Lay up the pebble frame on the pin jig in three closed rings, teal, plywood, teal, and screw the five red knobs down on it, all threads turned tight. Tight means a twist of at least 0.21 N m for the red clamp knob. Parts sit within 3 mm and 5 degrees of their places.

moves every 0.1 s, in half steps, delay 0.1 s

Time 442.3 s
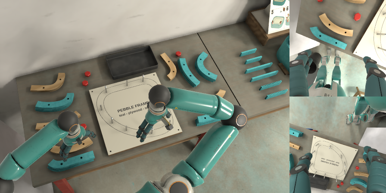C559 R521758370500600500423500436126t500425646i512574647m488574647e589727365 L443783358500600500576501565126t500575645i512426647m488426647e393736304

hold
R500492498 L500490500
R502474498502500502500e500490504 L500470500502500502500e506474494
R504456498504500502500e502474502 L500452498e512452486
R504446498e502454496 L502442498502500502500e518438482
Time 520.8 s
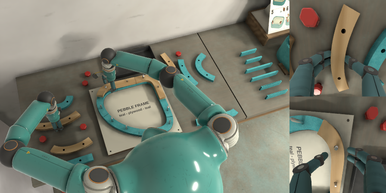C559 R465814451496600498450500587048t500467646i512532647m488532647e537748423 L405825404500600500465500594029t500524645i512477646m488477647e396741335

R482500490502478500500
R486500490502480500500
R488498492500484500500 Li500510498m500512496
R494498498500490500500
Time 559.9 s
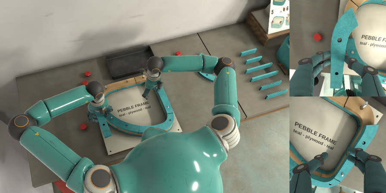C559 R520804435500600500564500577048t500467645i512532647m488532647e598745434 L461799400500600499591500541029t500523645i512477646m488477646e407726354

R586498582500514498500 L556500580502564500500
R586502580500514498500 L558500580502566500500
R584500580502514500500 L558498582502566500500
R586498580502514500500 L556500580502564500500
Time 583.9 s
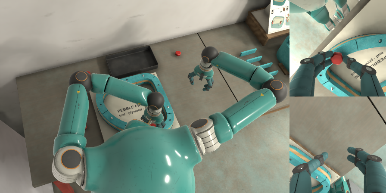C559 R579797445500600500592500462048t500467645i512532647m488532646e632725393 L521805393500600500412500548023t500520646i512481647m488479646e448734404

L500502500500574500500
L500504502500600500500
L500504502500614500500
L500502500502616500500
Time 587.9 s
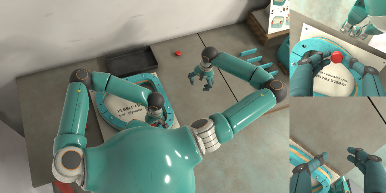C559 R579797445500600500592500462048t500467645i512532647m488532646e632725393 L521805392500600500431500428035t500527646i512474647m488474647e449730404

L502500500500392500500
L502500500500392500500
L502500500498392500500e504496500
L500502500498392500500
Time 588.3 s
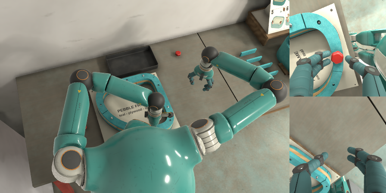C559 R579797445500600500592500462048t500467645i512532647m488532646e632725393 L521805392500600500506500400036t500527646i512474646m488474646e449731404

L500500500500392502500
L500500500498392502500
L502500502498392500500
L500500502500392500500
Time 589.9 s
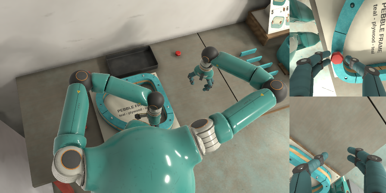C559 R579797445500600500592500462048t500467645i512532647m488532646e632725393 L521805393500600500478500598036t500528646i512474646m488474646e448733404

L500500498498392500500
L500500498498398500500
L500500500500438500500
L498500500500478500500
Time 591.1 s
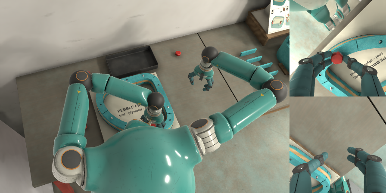C559 R579797445500600500592500462048t500467645i512532647m488532646e632725393 L521805393500600500411500546025t500521645i512479646m488479647e448733404

L500500502500550500500t500497499i500502500m500504499
L500500502500578500500t500489496i500507498m500511497
L500502502502602500500t500483494i500511496m500514496
L502500500502612498500t500485494
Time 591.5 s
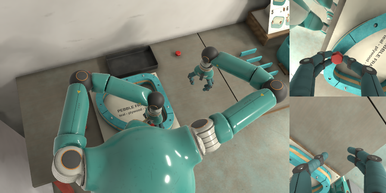C559 R579797445500600500592500462048t500467645i512532647m488532646e632725393 L521805393500600500434500575024t500520645i512479647m488479647e448733404

L502500500500614500500t500485494i500512496m500514496
L502500500500614500500t500482493i500513496m500515495
L502500500502614500500t500480492i500515495m500516494
L502500498502614498500t500479491m500517494
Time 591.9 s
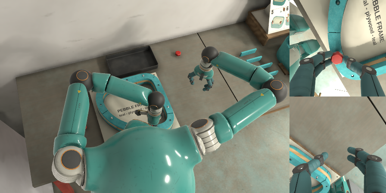C559 R579797445500600500592500462048t500467645i512532647m488532646e632725393 L521805393500600500525500597022t500519645i512480646m488480647e449733404

L502500498500616500500
L500500498500616500500
L500500498502614500500
L500500498502614498500
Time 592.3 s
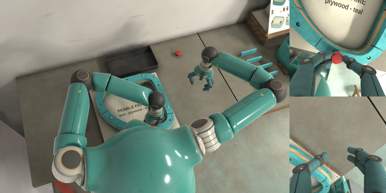C559 R579797445500600500592500462048t500467645i512532647m488532646e632725393 L522805393500600500590500543022t500519645i512480646m488480646e449732404

L500500498502614498500
L498500498502614500500
L498500498502614500500
L498500498500614500500
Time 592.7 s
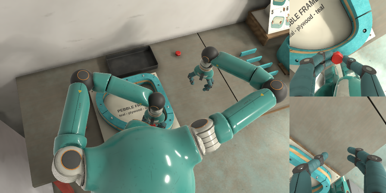C559 R579797445500600500592500462048t500467645i512532647m488532646e632725393 L522805393500600500591500459022t500519645i512480646m488480646e450732404

L498500498500614500500
L498500498500614500500
L496500498502614500500
L496500500502614498500
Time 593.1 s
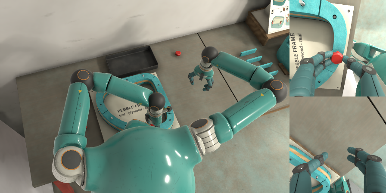C559 R579797445500600500592500462048t500467645i512532647m488532646e632725393 L521805392500600500528500404022t500519645i512480646m488480646e450731404

L496500500500614500500
L498500500500614500500
L498500502500614500500
L498500502500614500500
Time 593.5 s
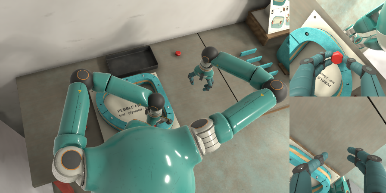C559 R579797445500600500592500462048t500467645i512532647m488532646e632725393 L521805392500600500445500417022t500519645i512480646m488480646e449731404

L498500502502614500500
L498500502502614500500
L500500502500606500500
L500500502500566500500
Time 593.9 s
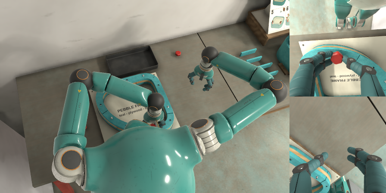C559 R579797445500600500592500462048t500467645i512532647m488532646e632725393 L521805393500600500401500488022t500519645i512480646m488480646e449730404

L500500500500524500500t500482493i500514495m500515495
L500500500t500486494i500511496m500512496
hold
Lt500489496i500508497m500509497
L500500500500498500500t500496499i500503499m500503499
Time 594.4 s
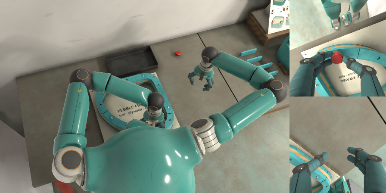C559 R579797445500600500592500462048t500467645i512532647m488532646e632725393 L521805393500600500400500508022t500519645i512480646m488480646e449730404

L500500500500494500500t500501500i500499500m500499500
L500500500500486500500t500502500i500498500m500498500
L500500500500472500500t500503500i500497500m500497500
L500500500498438500500t500504500i500496500m500496500
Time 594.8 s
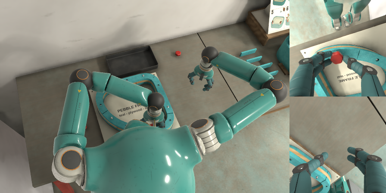C559 R579797445500600500592500462048t500467645i512532647m488532646e632725393 L521805393500600500400500499027t500522645i512478646m488477647e449730404

L500500498498408500500t500505500i500496500m500497500
L500500498500396500500e502496500
L502500498500392500500i500499500
L502500498498392500500
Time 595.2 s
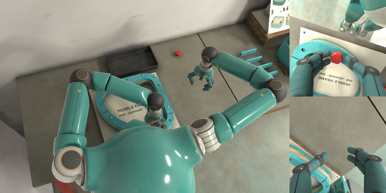C559 R579797445500600500592500462048t500467645i512532647m488532646e632725393 L521805392500600500423500436035t500527645i512474646m488474647e449730404

L502500500498392500500
L502500500500392500500
L502500500500392500500
L502500500498392500500
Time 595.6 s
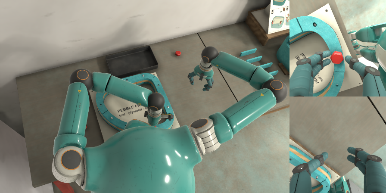C559 R579797445500600500592500462048t500467645i512532647m488532646e632725393 L521805392500600500495500400036t500527645i512474646m488474647e449731404

L502500502498392500500e504496500
L500500502500392502500
L500500502500390502500
L502500500498390500500
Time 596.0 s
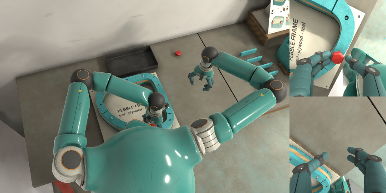C559 R579797445500600500592500462048t500467645i512532647m488532646e632725393 L521805393500600500570500429036t500527645i512474646m488474647e450731404

L502500500498392500500
L500500502500392500500
L500500502500392500500
L498500502498392500500
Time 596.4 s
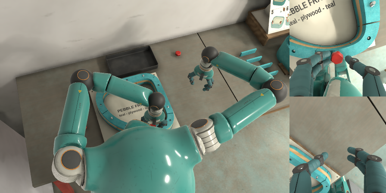C559 R579797445500600500592500462048t500467645i512532647m488532646e632725393 L522805393500600500600500504036t500527645i512474646m488474647e450732404

L498500502498392500500
L498500502500392502500
L500500500500392502500
L500500500500392500500e500496500
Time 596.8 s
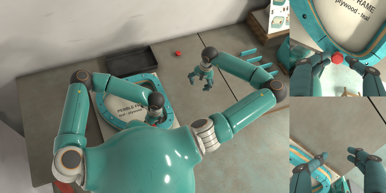C559 R579797445500600500592500462048t500467645i512532647m488532646e632725393 L521805393500600500573500569036t500527645i512474646m488474647e449733404

L498500500498392500500
L498500500498392500500
L498500500500392500500
L498500500500392500500
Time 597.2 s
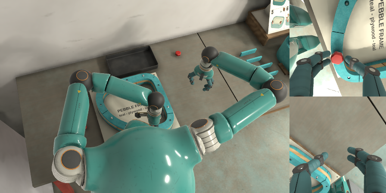C559 R579797445500600500592500462048t500467645i512532647m488532646e632725393 L521805393500600500488500599036t500527645i512474646m488474647e449733404

L500500500498392500500
L500500498498392500500
L498500498498398500500
L498500500500438500500e500496500
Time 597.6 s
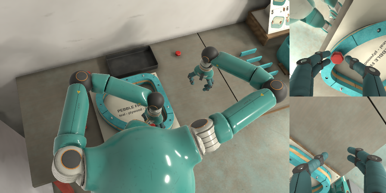C559 R579797445500600500592500462048t500467645i512532647m488532646e632725393 L521805393500600500420500559036t500527645i512474646m488474647e448734404

L500500500500478500500
hold
hold
L500500500500502500500t500496500i500504500m500505500
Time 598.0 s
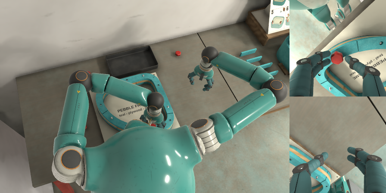C559 R579797445500600500592500462048t500467645i512532647m488532646e632725393 L521805393500600500410500543036t500527645i512474646m488474647e448733404

L500500500500504500500t500495500
L500500500500506500500i500504500m500505500
L500500500500512500500t500495500i500504500m500505500
L500500500500528500500t500495500i500504500m500501500
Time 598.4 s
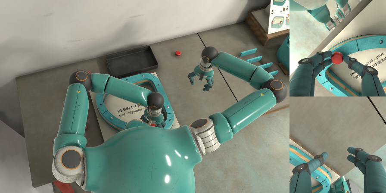C559 R579797445500600500592500462048t500467645i512532647m488532646e632725393 L521805393500600500412500547027t500522645i512478646m488478647e448734404

L500500502500550500500t500501500i500504500
L500500502502578500500t500497499i500502500m500504499
L500500502502602500500t500488496i500508498m500511497
L502502500502612500500t500483494i500511496m500514496
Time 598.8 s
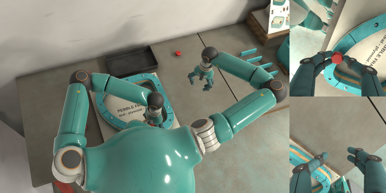C559 R579797445500600500592500462048t500467645i512532647m488532646e632725393 L521805393500600500434500575025t500522646i512479647m488479647e448733404

L502502500502614500500i500512495m500514495
L502500500500614500500t500482493i500513495m500515495
L502500500500614500500t500480492i500514495m500516494
L502500500502614500500t500479491i500515495m500517494
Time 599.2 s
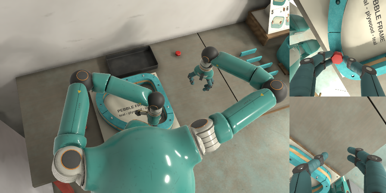C559 R579797445500600500592500462048t500467645i512532647m488532646e632725393 L521805393500600500525500597022t500520645i512481646m488481647e449733404

L502500498502614500500
L500500498502614500500
L500500498500614498500
L500500498500614500500
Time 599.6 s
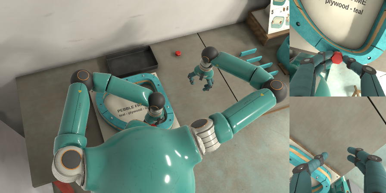C559 R579797445500600500592500462048t500467645i512532647m488532646e632725393 L521806393500600500590500544022t500520645i512481646m488481647e450732404

L500500498502614500500
L500500498502616500500
L500500498500614498500
L498500498500614498500
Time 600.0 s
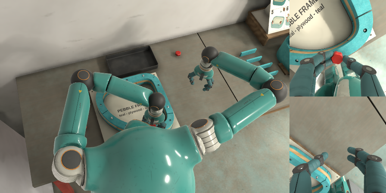C559 R579797445500600500592500462048t500467645i512532647m488532646e632725393 L522806393500600500591500459022t500520645i512481646m488481647e450732404

L498500498502614500500
L498500498502614500500
L498500498500614500500
L498500500500614500500
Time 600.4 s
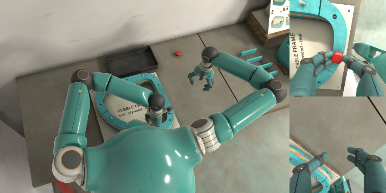C559 R579797445500600500592500462048t500467645i512532647m488532646e632725393 L521806392500600500528500404022t500520645i512481646m488481647e450731404

L498500500500614500500
L498500500500614498500
L498500500500614498500
L498500500502614500500
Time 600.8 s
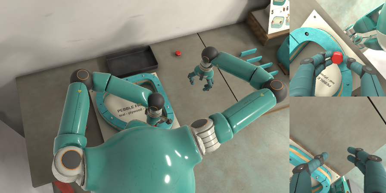C559 R579797445500600500592500462048t500467645i512532647m488532646e632725393 L521806392500600500445500417022t500520645i512481646m488481647e449731404

L498500500502614500500
L498500502500614500500
L498500502500606500500
L500500500500566500500
